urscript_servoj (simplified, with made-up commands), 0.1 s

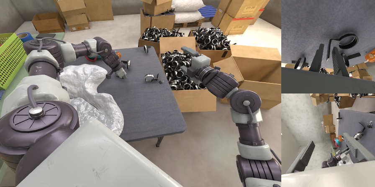R joints 46 7 -37 97 -38 -33 133, 627 156 287, 58 79 -20, -1 -24 -97, 92. L joints 69 70 -84 86 -54 -13 77, 541 491 46, 38 2 -93, 38 91 17, 26. Torso joints 558. Camera 116 46 641, 49 35 -80, 58 -81 0
right: servoj([0.7949, 0.1206, -0.6498, 1.6995, -0.6658, -0.5699, 2.3286])
right: rq_move(30)
left: servoj([1.1989, 1.2198, -1.4621, 1.5049, -0.9401, -0.2219, 1.3475])
left: rq_move(191)
set_torso([0.558])

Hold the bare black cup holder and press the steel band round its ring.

left: servoj([1.2281, 1.2547, -1.4417, 1.5641, -0.9957, -0.2256, 1.3766])
left: rq_move(93)
